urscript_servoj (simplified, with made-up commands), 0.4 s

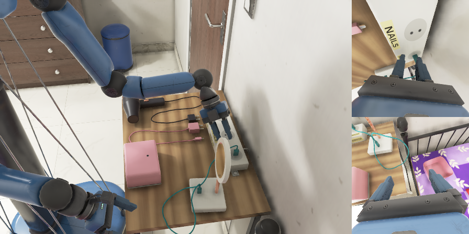R joints 10 -27 131 19 -60 151, 424 -212 97, 72 16 -68, 26 -97 5, 94. L joints 8 19 85 31 -78 -97, 649 188 79, 47 -43 -77, 88 13 46, 30. Torso joints 642. Base. Camera 635 -596 907, -15 71 -69, 98 21 0
right: servoj([0.1732, -0.4712, 2.2894, 0.3291, -1.0512, 2.6410])
right: rq_move(0)
left: servoj([0.1461, 0.3256, 1.4775, 0.5336, -1.3541, -1.6989])
left: rq_move(175)
set_torso([0.642])
set_base([0.000, 0.000, 0.0000])

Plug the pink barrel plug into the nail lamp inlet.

right: servoj([0.1722, -0.4704, 2.2883, 0.3280, -1.0508, 2.6421])
left: servoj([0.0100, 0.0496, 1.8508, 0.1312, -1.1999, -2.0443])
set_base([0.000, 0.000, 0.0002])
